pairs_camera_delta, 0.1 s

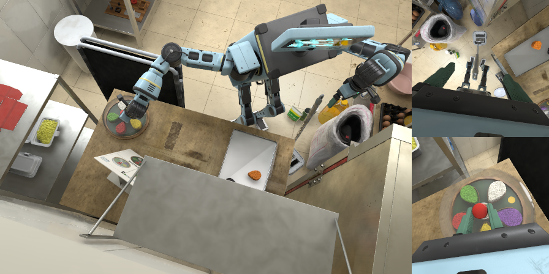R -436 -126 1485, -54 1 84, 49 -81 32, 31. L 576 -155 1181, -1 35 94, -92 35 -15, 110. Base. Camera 2247, 1 -35 -94

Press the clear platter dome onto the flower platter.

R: position x=+1 y=-4 z=-2 rotation rx=-0.7 ry=-0.5 rz=+0.2 grip=-31 | L: position x=+0 y=+0 z=+0 | base forward=+0 left=+0 turn_left=+0.0
